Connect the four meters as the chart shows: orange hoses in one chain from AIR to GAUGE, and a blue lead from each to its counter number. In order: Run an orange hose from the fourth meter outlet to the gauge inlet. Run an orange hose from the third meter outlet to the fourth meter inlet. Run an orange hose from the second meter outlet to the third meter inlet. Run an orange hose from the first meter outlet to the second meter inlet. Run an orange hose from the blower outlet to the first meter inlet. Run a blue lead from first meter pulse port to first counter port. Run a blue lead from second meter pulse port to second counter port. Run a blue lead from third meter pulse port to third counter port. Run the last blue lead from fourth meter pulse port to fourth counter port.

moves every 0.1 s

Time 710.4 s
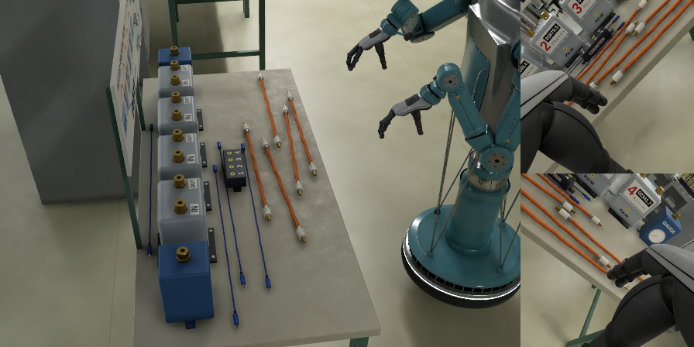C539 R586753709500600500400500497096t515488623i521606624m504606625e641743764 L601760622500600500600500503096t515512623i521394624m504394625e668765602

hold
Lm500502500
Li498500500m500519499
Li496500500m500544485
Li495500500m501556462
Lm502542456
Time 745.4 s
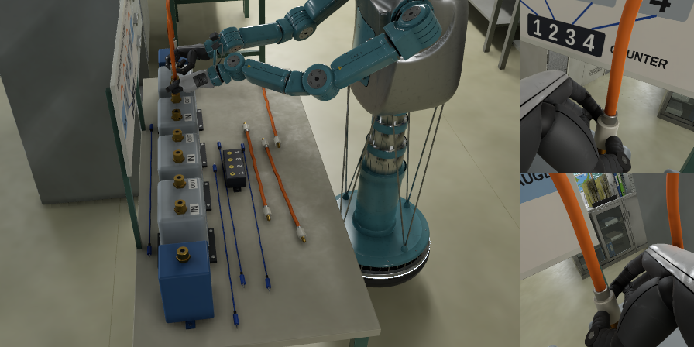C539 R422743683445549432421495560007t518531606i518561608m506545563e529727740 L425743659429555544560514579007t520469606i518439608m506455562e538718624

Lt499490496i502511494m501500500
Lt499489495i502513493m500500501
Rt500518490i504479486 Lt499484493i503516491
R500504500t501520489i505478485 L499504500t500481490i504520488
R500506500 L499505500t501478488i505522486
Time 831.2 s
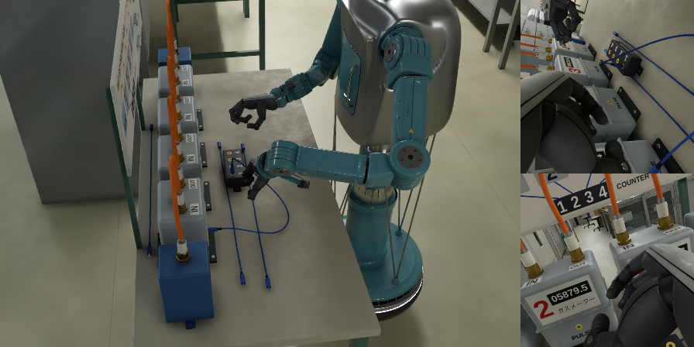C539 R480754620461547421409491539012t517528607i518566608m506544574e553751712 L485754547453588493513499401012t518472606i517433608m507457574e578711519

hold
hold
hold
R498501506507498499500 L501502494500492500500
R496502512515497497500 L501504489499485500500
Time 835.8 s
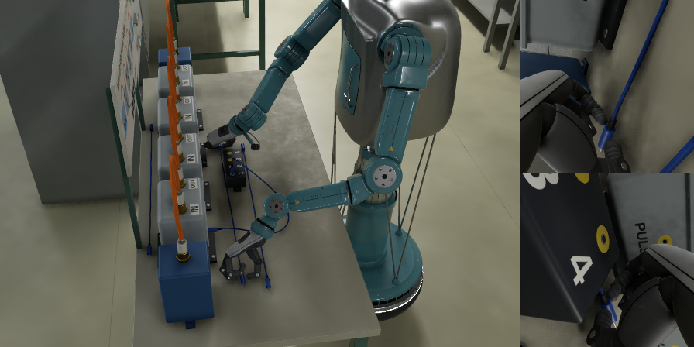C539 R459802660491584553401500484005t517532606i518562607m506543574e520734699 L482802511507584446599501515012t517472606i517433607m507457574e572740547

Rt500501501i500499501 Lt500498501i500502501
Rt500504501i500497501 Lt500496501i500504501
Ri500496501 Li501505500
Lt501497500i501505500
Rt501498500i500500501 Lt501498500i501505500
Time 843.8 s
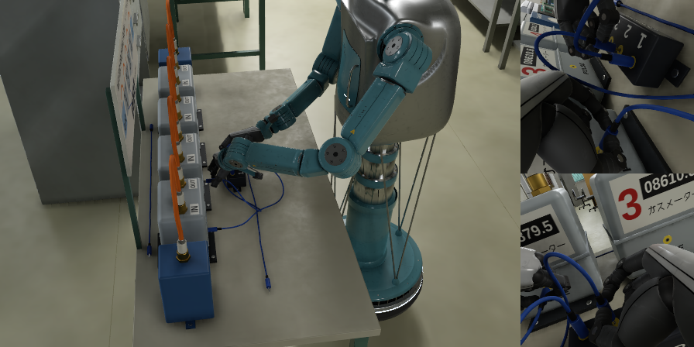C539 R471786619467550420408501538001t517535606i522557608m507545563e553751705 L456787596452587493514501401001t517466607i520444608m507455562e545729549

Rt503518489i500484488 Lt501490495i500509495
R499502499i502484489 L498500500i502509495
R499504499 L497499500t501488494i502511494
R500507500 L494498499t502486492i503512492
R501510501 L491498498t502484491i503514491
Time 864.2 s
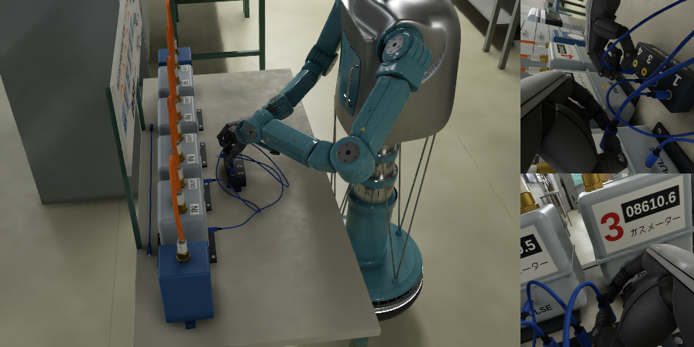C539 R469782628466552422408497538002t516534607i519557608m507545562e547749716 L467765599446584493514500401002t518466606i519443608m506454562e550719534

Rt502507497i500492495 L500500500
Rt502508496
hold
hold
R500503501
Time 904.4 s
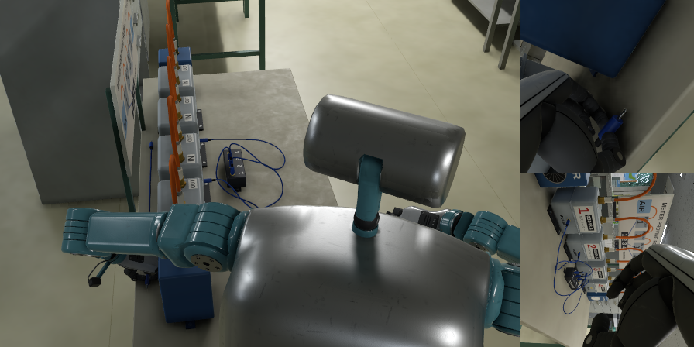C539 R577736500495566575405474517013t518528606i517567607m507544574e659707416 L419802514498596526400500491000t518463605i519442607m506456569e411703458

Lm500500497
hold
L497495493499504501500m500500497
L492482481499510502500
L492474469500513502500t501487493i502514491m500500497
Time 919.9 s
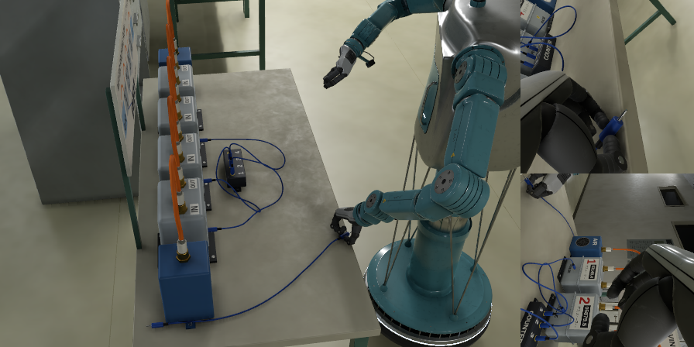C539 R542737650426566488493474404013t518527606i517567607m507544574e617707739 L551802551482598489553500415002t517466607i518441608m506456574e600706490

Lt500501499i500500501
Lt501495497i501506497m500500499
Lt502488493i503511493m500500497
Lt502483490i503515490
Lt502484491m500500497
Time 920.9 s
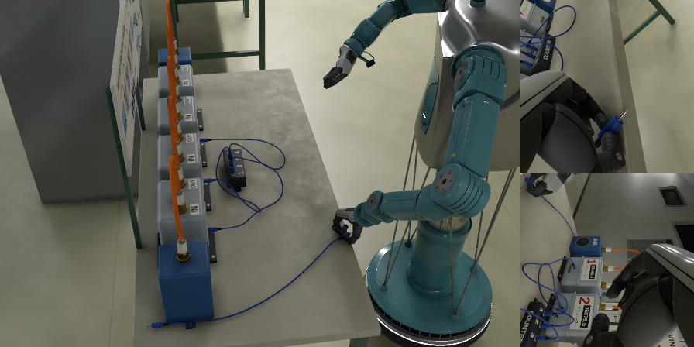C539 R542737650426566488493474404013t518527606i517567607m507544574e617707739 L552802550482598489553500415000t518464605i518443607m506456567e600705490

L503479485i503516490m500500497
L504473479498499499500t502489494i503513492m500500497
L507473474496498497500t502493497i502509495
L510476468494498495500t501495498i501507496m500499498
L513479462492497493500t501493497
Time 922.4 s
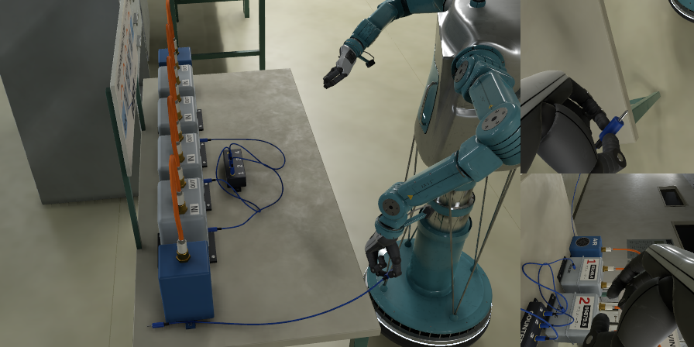C539 R542736650426566488493474404013t518527606i517567607m507544574e617707739 L571771485526578443554439442001t518465606i519443607m506455563e612663483

L511490460486495489500i502508495
L515490469487496490500
L520490478487496490500t501491496i502509494
L525490486487496490500t501494497i501507496
L530491495487495491500
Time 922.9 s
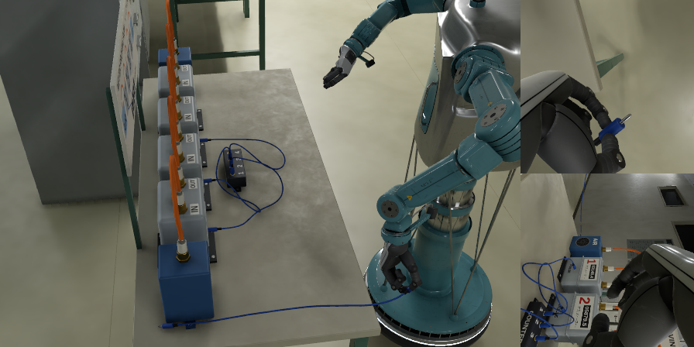C539 R542737650426566488493474404013t518527606i517567607m507544574e617707739 L582765471544556430544419463001t517465605i520443607m506455563e612662483

L534492501488496491500t502493497i500508495
L535492505488496491500t502491496i501510494
L536492506488496491500t502489495i502511493
L536492506488495491500t502487494i502512492
L537492506488495490500t502486493i501514490
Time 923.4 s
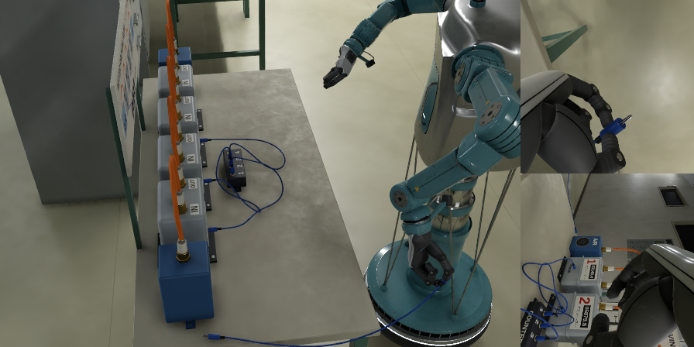C539 R542737650426566488493474404013t518527606i517567607m507544574e617707739 L599760473555534424534407483000t518464605i523444607m506455563e611660484

L537492507489496490500t503485492i500516489
L534493506489496491500
L521495503i502516489
L508498501498499498500
L501500500t502487493i503514490
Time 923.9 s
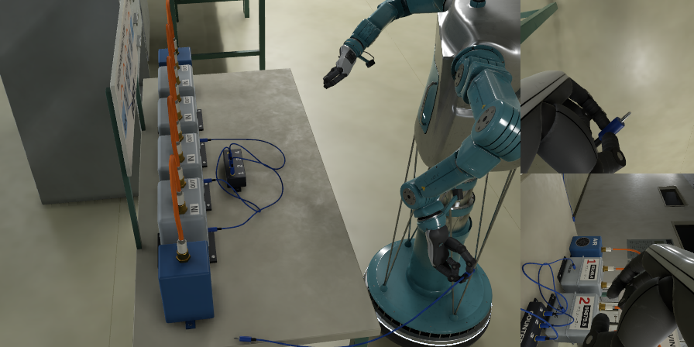C539 R542736650426566488493474404013t518527606i517567607m507544574e617707739 L613756475562517424523403498000t518464605i519443607m506455563e610662484

Lt502491496i502511493m500499499
Lt502495498i502507495
hold
hold
Lm500501501
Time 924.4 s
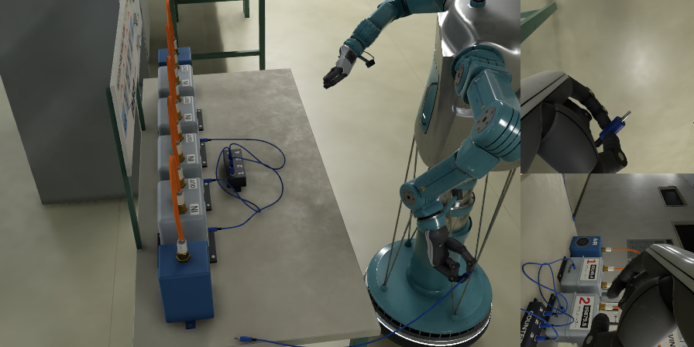C539 R542736650426566488493474404013t518527606i517567607m507544574e617707739 L613757475563517424523403498001t519465606i520443607m506454562e610662484

hold
hold
hold
hold
L495489501
L491478502
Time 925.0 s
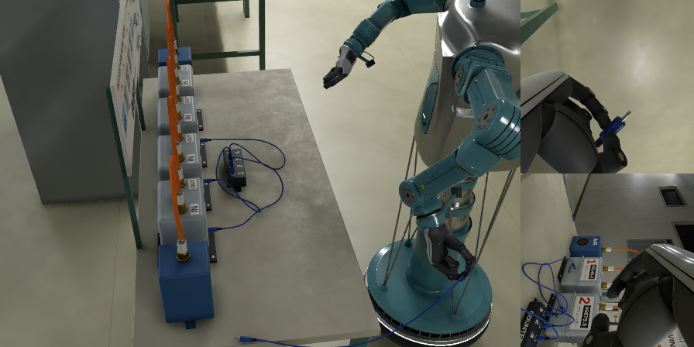C539 R542737650426566488493474404013t518527606i517567607m507544574e617707739 L612755475563517424523403497001t519465606i520443607m506455563e610661484

L489473502
L489473502
L489474501e509485503
L489474501
L489474501
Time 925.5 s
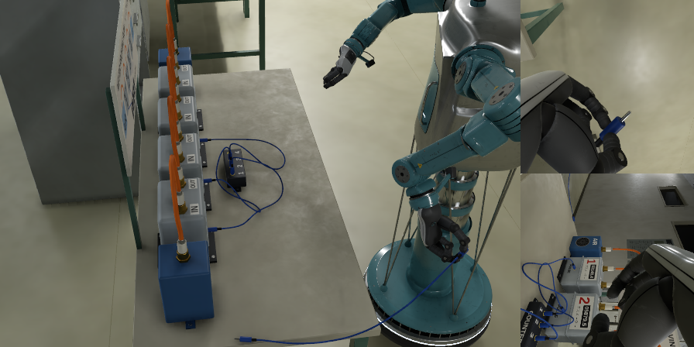C539 R542736650426566488493474404013t518527606i517567607m507544574e617707739 L605740476562517424523403497001t519465606i520443607m506455563e614652486

L490475502
L493484502
hold
hold
hold
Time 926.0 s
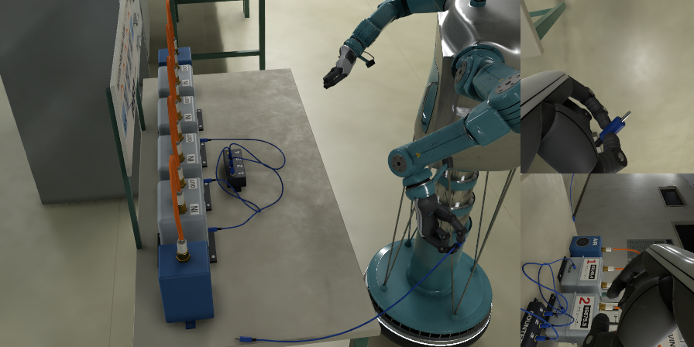C539 R542737650426566488493474404013t518527606i517567607m507544574e617707739 L603734477563517424523403497001t519465606i520443607m506455563e616648487

hold
hold
hold
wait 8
B502496503
B506487509
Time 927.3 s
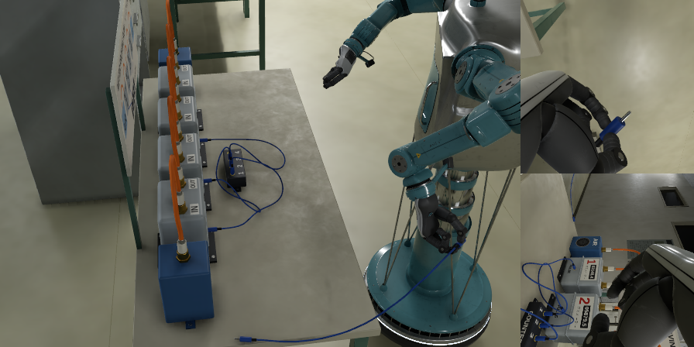C539 R541736650426566487493474404013t518527606i517567607m507544574e617707740 L604734477563517424523403497001t519465606i520443607m506455563e616648487

L500499501 B511476516
B516465522
B521457527
B525450532
B527446536
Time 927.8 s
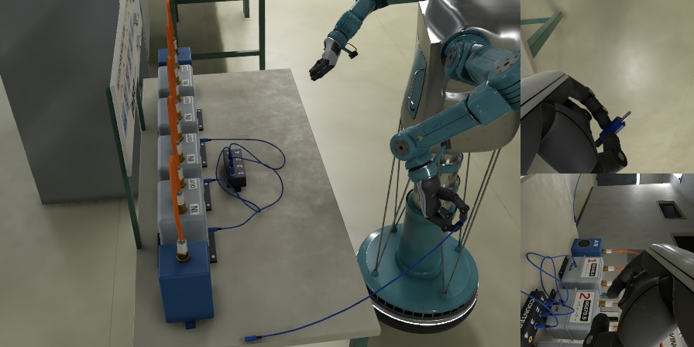C539 R531736663428566480503474403013t518527606i517567607m507544574e599707757 L610734497570517431523403500001t519465606i520443607m506455563e621648506

B529443538
B529443538
B528444536
Lt501495499i500508495 B526448534
B523454531
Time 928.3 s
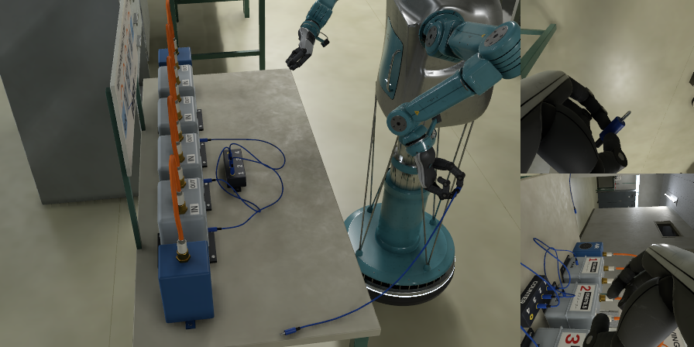C539 R514737679432566470516474405013t518527606i517567607m507544574e569707782 L616734526579516441523403503001t519465606i519443607m506455563e625648536

B519462526
B514470519
B509480513
B504491506
Lt500493497i501507496
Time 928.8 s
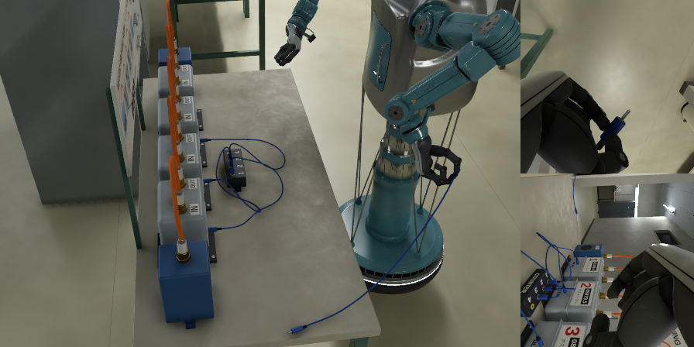C539 R507737684433566466521474406013t518527606i517567607m507544574e554707792 L617734537582516445522403504001t519466607i519444607m506455563e626648550

hold
hold
hold
hold
hold
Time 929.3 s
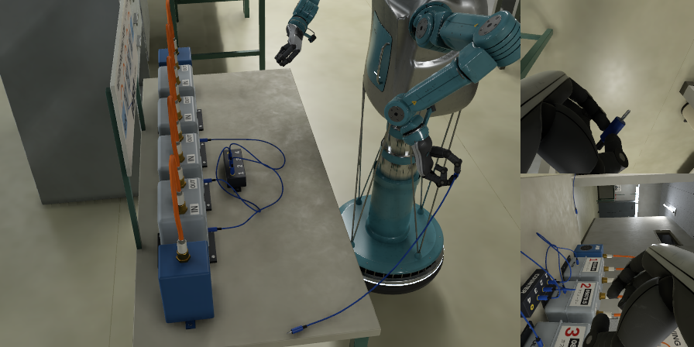C539 R508737684433566467521474406013t518527606i517567607m507544574e554707791 L617734536582517445522403504001t519466607i519444607m506455563e626648550

hold
hold
hold
hold
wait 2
R500502508501506495500 L482508511503499506500
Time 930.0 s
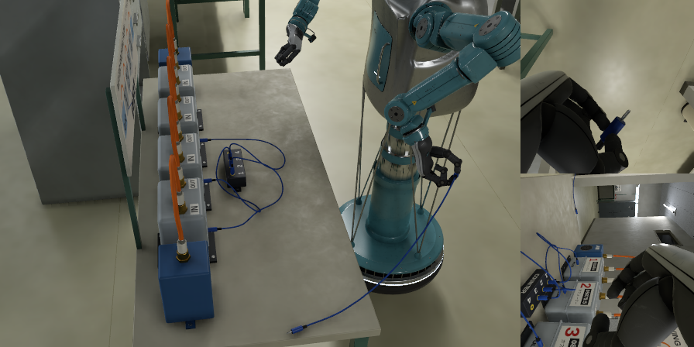C539 R508737684433567467520474406013t518527606i517567607m507544574e554707791 L616734537582517446523403504001t519466607i519444607m506455563e626648550

R500504516502512490500 L464516522506497512500
R500505520503514487500 L455520527508497515500
R499505521503514488500 L456520527508497515500t500491495i502508495
R499506521504514488500 L457520528508497515500t500489494i502510494
R500506520504514488500 L458520529507496514500i502509495
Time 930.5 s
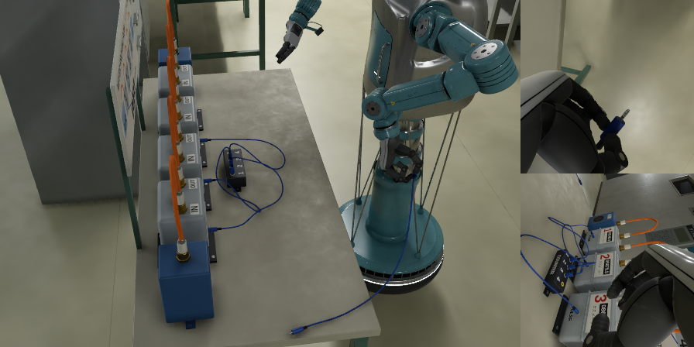C539 R508740694443581485493478403013t518527606i517567607m507544574e557706794 L595745549577543453546411494001t519466606i519444607m506455563e622662545

R499505520505515489500 L459520530507496514500i502510494
R499506521505515489500 L460520531506495514500t500490495i502509494
R500506522506515490500 L461519533506495513500i501510493
R500507523506515490500 L463518534505494513500t500492497i501509495
R499508523506515491500 L464518536504493512500t500493497i502508495
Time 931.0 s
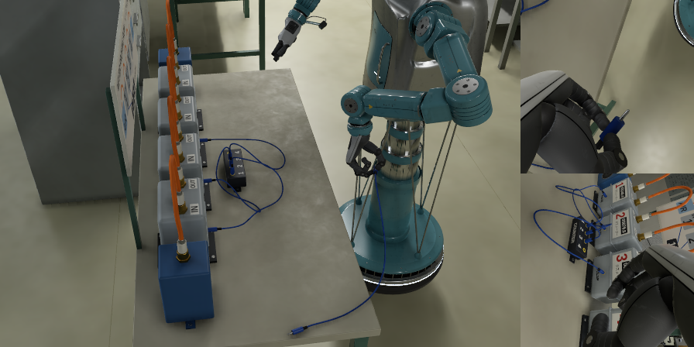C539 R508744708460591509461492408013t518527606i517567607m507544574e557705795 L572757568567567467568427491001t519465606i519444607m506455563e614683543

R499508524507516492500 L465518538504493512500t500492497
R499508525507517493500 L466518540504493511500t500494497i501507495
R500508525507517495500 L467517540504492511500t500493497i501508495
R500509526508517496500 L468517541503492511500i501507495
R500509527508517497500 L469517542503493511500t500492496i502509494e476534518
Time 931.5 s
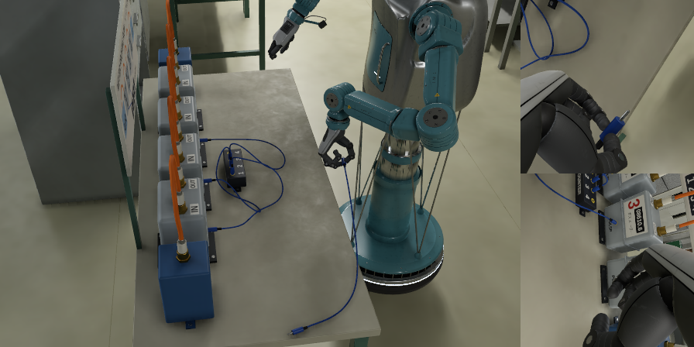C539 R509748722476592531435509424013t518527606i517567607m507544574e557705795 L553767590556580481582442498001t519465606i519443607m506455563e601705549

R500509527507517499500 L471517543502493512500t500490495i502510493
R500509527506518501500 L472517544502494512500t501488494i503512492
R500509527506518503500 L475518545501495513500t501486493i503513491
R500509528506518504500 L477518546500496513500t501485492i503515490
R500509528505518505500 L480519548499496514500t501484491
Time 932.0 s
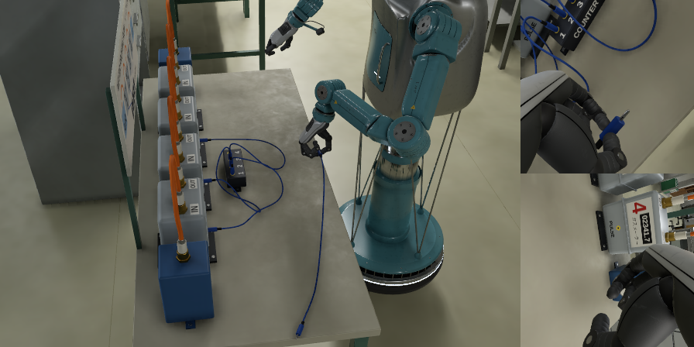C539 R509753738486587547414512451013t518527606i517567607m507544574e560706796 L539776614539591487592462506000t519464606i519443607m506455563e590723563

R501509527504518505500e506500504 L481519549498497514500t501483491i504517489
R501509526503517506500 L483519550497498515500
R500508526502517507500 L484519550496498515500
R501509527501517507500 L485519551496498515500
R500508525501516507500 L485519552497499514500e488519546
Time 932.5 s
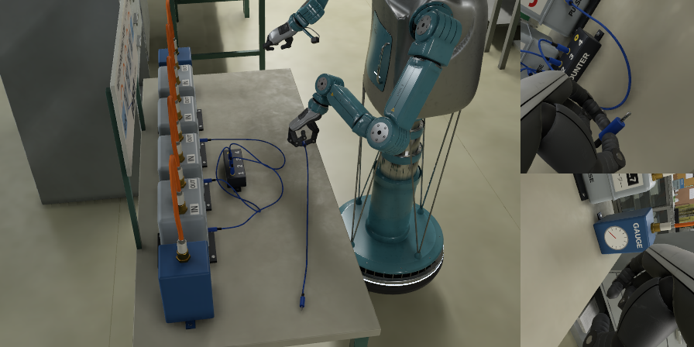C539 R509757752492584553402503481013t518527606i517567607m507544574e564707798 L528787640515597482598487512000t517464606i519443608m506455563e582738585

R500505516501510505500 L487519552497499512500e488515547
L488519551498499510500e489511549
L490519552499500507500e491508551
L492518552499500504500e492504551
L493517548
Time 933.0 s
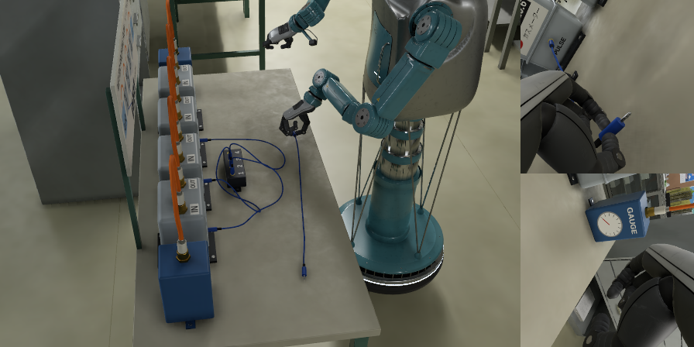C539 R509758755492584554401500486013t518527606i517567607m507544574e566707799 L522796668503598479599500513000t517464606i518443608m506455563e576743612

L495516543e492496543
L497515536e489492534
L497513527t502488495i503514491e489490526
L497508515t501496498i501505497e493493515
Lt500501500i500499500
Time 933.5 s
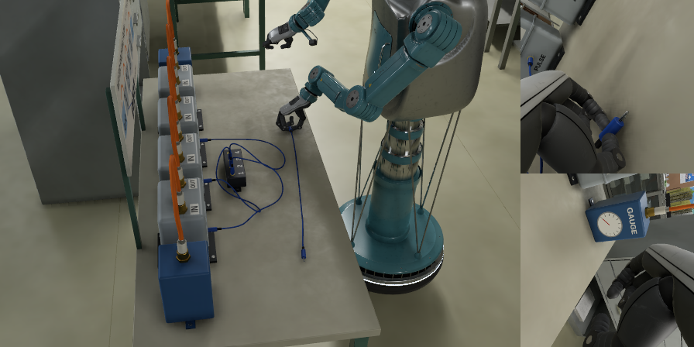C539 R509758755492584554401500486013t518527606i517567607m507544574e565707799 L520802682502598479599501513001t517465606i519443608m506455563e571739629

Lt500501500
Lt500502500i500498500
Lt500503500i500498500
Lt500506501i499493500m500500502
Lt500509501i499490500m500501506
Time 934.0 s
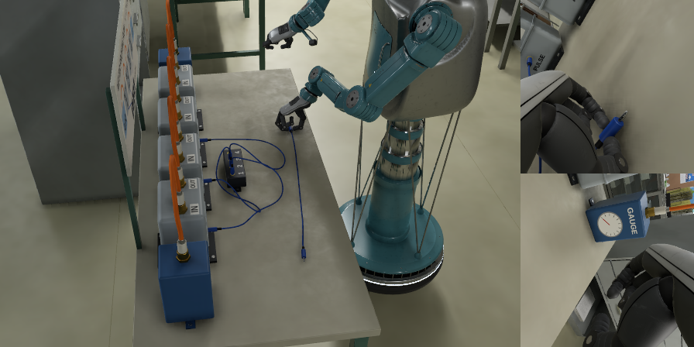C539 R509758755492584554401500486013t518527606i517567607m507544574e566707799 L520802682502598479599500513008t517470606i518438607m506455564e571739629

Lt500505501i498490500m500502507
Lt500501500i499492500m500501507
L500498500m500500506
L500488500t500498499i500502500e492495495
L500476499t500495498i501508499m500499500e486492490
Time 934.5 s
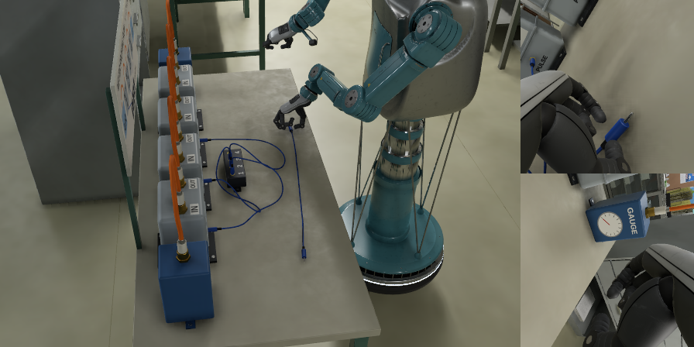C539 R509758755492584554401500486013t518527606i517567607m507544574e565707799 L520799682502598479599500513013t517472606i517431607m506457573e570739628

L500464493t501490496i502513496m500500497e483490483
L502458485t500502501i500500501m500500501e482487475
L503458473t500504502i499497502e485488466
L504464466m500500502e491491463
L503479475m500500501
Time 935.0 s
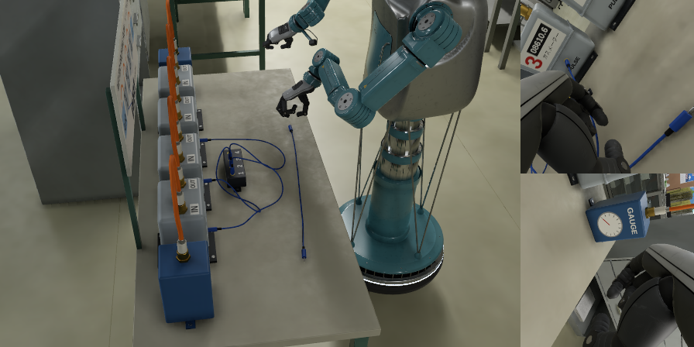C539 R509758755492584554401500486013t518527606i517567607m507544574e566707799 L521781672502598480599501513011t517472606i517434608m506457574e562733613

Lt500501500
L500499499
hold
L500500500 B500501500
B505509501
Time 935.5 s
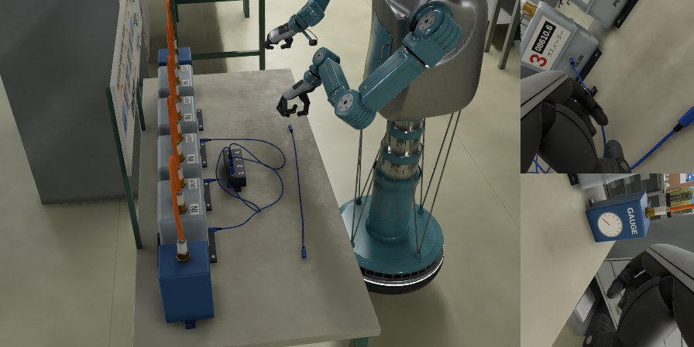C539 R509758754492584554401500486013t518527606i517567607m507544574e566707799 L522779669502598479599500513012t517472606i517434608m506457574e562733611

B513522502
B520534503
B523539504
B522536504
B515525502
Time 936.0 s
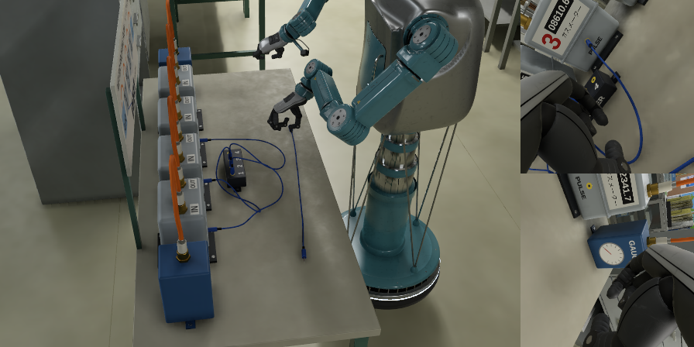C539 R500758735492584554401500485013t518527606i517567607m507544574e556707781 L514779650503598479599500514012t517472606i517434608m506457574e555733593

B506511501
hold
hold
hold
hold
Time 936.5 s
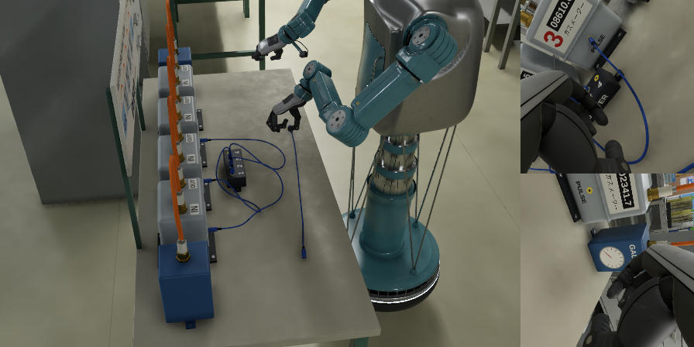C539 R499758733492584554401500485013t518527606i517567607m507544574e555707778 L513779648503598479599500515012t517472606i517434608m506457574e554733590

hold
hold
R505502487500494500500 L502498478498501500500
R510503474500488500500 L504495456496501500500
R513503467500485500500 L505494445495501500500
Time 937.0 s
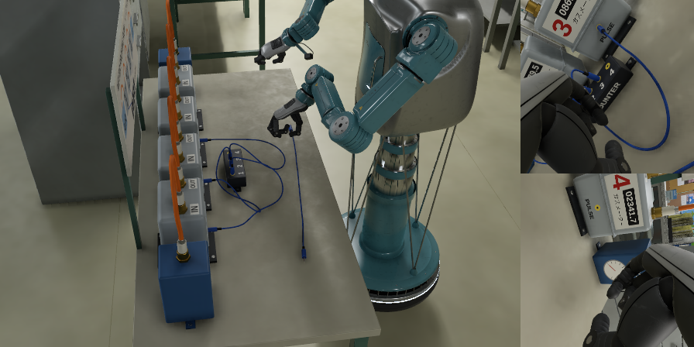C539 R502759726486584553403500474013t518527606i517567607m507544574e555709776 L514777636502597476599501513012t517472606i517434608m506457574e555733582

R513504467500485500500 L505494446495501499500e508489454
R512504468500487500500 L505494447495502499500e509486454
R512504468500488500500 L505494447494502499500e512485455
R512504468500489500500 L505495446494501499500e516484457
R511504469500491500500 L505495446495501499500e518481458
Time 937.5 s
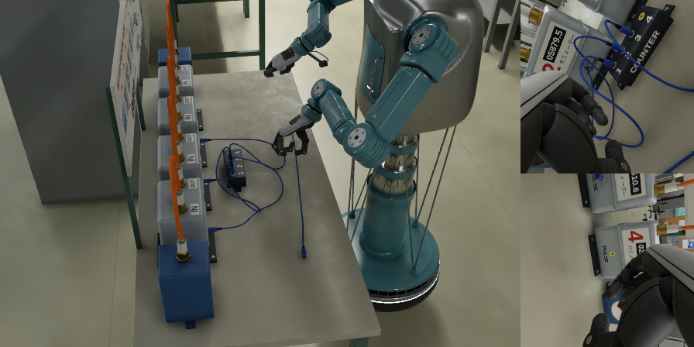C539 R508761708474584548412500453013t518527606i517567607m507544574e552716770 L517774607503594466599501510012t517472606i517434608m506457574e562726558

R511504469500493500500 L505494447495501499500e521479459
R512504468500494500500 L505494446495501500500e523477462
R512504468 L504494446495501500500
R511504468500498499500 L505494446494502499500
R511504468499500499500 L505494447495502499500
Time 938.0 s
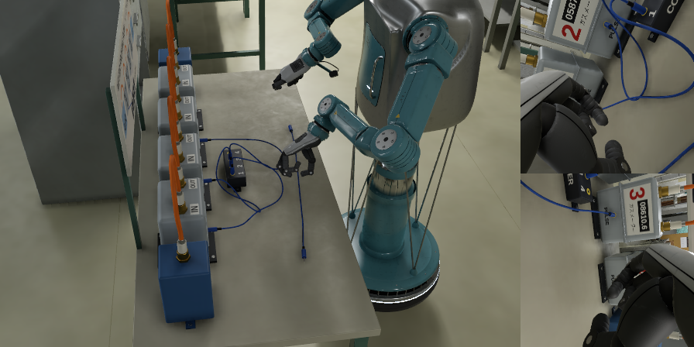C539 R514763692471584546415500447013t518527606i517567607m507544574e548726757 L520771578503591458600501507012t517472606i517434608m506457574e575713538

R511504468500503500500e491519463 L505495447495501500500
R511505468500505500500 L505495446495501500500
R510505467500507500500 L505496446495502499500
R510510467500510500500e511526453 L505501447495502499500
R509517468500512500500e532534451 L505507449495501500500
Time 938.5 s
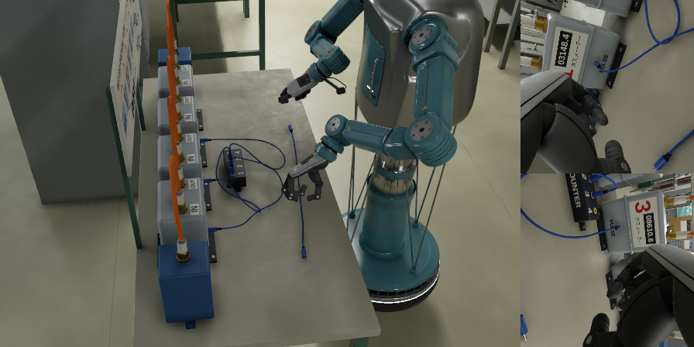C539 R519766676476584549410500456013t518527606i517567607m507544574e547738735 L523769553502587451600500505012t517472606i517434608m506457574e591699526

R508527473500515500500e543533455 L505519455496501500500
R507537479500518500500e536522461 L504530464496501500500
R504546485500518501500 L503541476
R501547491500517501500 L501545486
R500531497499510501500 L501530494
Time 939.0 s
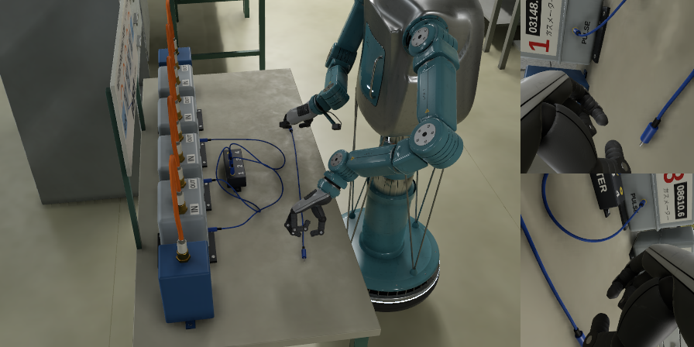C539 R523788666494583555401500488013t518527606i517567607m507544574e564748715 L525788535502584446600500504012t517472606i517434608m506457574e595701526

R500512499 L501511499
R500502501499500500500 L500501500499500500500
hold
hold
hold
L500499501
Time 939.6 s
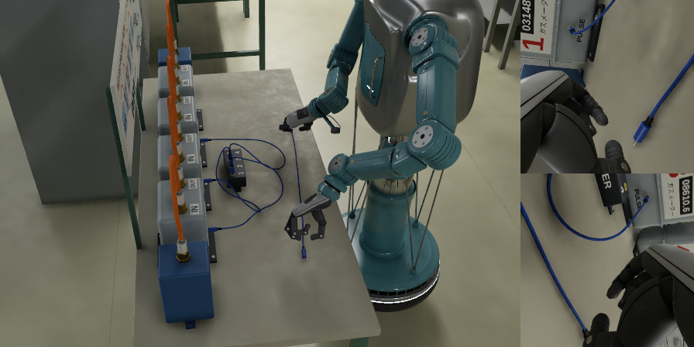C539 R523789666494584554401500489013t518527606i517567607m507544574e565749715 L525789535502584445600500503012t517472606i517434608m506457574e594702527

hold
R499500501
hold
hold
hold
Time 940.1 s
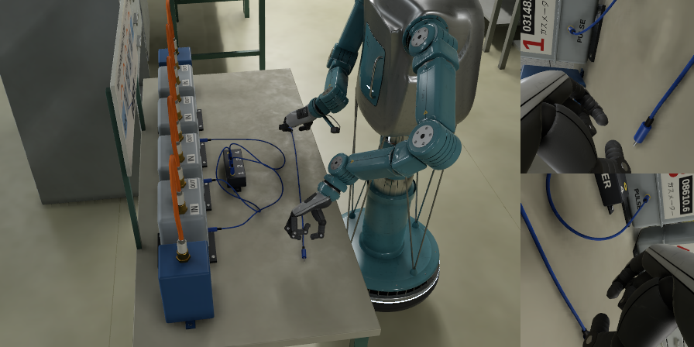C539 R523789666494584554401500488013t518527606i517567607m507544574e565749715 L525789535502584445600500503012t517472606i517434608m506457574e594702527

R499499519
R498499537500499500500
R497499546e519503541
R497499543e524502535 Le498497499
R499499527e515500522
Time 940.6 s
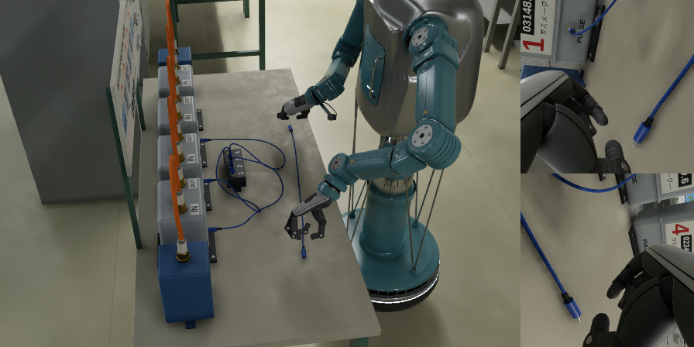C539 R521788685493584554401500488013t518527606i517567607m507544574e571749730 L525789535502584445600500503012t517472606i517434608m506457574e594702527

R499499509501499501500e504499508
hold
hold
hold
hold
R499518499 L498517498500502500500
